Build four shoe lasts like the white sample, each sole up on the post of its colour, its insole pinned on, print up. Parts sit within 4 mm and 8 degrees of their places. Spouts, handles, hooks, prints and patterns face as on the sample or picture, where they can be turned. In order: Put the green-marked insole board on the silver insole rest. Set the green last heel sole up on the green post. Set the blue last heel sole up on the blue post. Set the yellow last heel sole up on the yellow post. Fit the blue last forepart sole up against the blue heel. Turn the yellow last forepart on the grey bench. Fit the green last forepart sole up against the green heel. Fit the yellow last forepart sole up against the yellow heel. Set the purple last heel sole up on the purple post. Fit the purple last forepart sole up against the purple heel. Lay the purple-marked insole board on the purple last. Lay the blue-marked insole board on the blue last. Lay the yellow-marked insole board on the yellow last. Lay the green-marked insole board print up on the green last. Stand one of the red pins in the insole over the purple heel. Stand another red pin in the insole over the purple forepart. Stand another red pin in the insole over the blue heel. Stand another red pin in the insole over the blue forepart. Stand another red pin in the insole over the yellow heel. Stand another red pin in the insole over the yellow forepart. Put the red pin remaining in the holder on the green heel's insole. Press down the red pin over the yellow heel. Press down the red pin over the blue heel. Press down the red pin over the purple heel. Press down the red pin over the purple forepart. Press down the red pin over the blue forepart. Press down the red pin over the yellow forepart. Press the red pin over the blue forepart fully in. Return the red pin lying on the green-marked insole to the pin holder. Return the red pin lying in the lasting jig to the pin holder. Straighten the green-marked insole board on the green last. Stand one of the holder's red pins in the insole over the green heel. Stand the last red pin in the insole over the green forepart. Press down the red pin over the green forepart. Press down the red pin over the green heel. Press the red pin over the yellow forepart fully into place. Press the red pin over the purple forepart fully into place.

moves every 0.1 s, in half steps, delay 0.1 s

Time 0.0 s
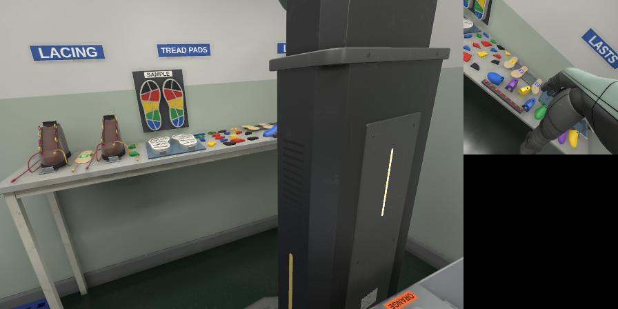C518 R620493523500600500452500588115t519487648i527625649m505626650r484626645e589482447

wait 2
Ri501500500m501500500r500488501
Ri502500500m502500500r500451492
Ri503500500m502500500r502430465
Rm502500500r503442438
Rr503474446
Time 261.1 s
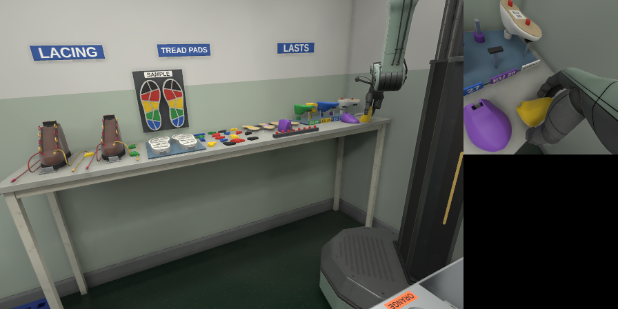C518 R703562595476597499567517572074t519510649i531602650m508603650r487548580e662512494

R506516489541516537500
R506516489540516537500
R505516491539516534500
R504516493537516533500
R502516492535514532500
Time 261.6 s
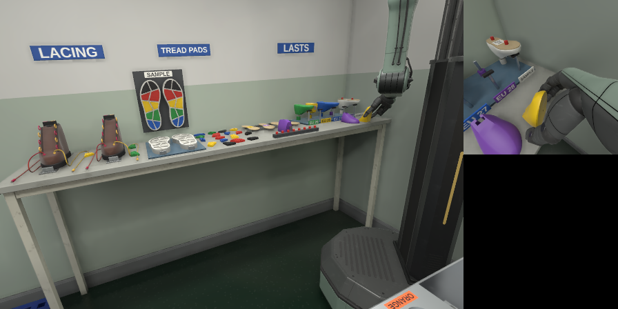C518 R703565594448576539572514568074t519510649i531602650m508602650r487548580e658513482

R504514493533512528500
R503510495525510522500
R501506498515508515500
hold
hold
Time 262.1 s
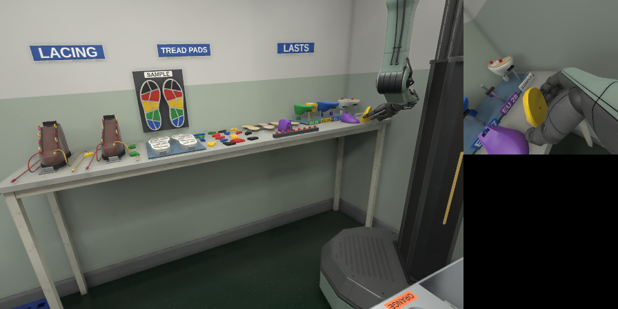C518 R703567593439550561576514564074t519510649i531602650m508602650r487548580e657513480

hold
R501500498t500502500i500499500m500498499
Rt500505500i500495500m500495499
Rt500505500m500495500
R500498500t500505500i500495500m500495500
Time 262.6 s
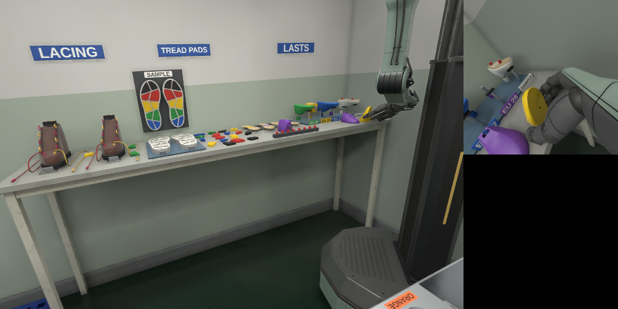C518 R703567593439550562576514564067t519513649i531599650m508599650r487548580e657513480

Rt500504500i500495500m500495500
Rt500504500i500495500m500495500
Rt500499500i500500499m500495500
R500500500t500501500i500499500m500500501
Rt501515498i499493499m500495498r500500498
Rt502531495i499485499m500488497r500500496
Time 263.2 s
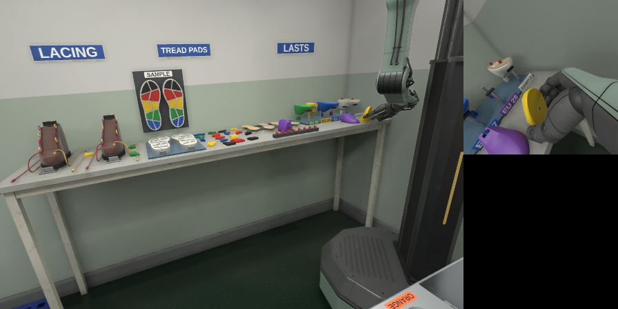C518 R703567593439550562576514564061t519514649i531596650m508593650r487548580e657513480

Rt503539491i498481497m499483495
Ri498481497r500500496
R500496500t504539491i498478496m499481495r500500497
R500484500r500500497
R500472500501498498500r500501497
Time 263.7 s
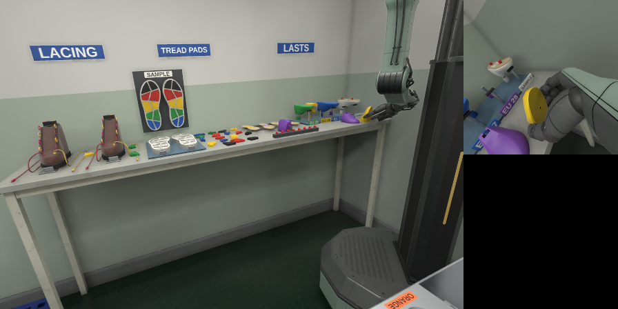C518 R703567593439550562576514564056t519518648i530594650m507592649r487548574e657513480

R494464503503492495500
R485458508507486490500t503539490i498480496r500501497
R473452513513476480500
R464448517519468472500r500501497
R459444522521462468500
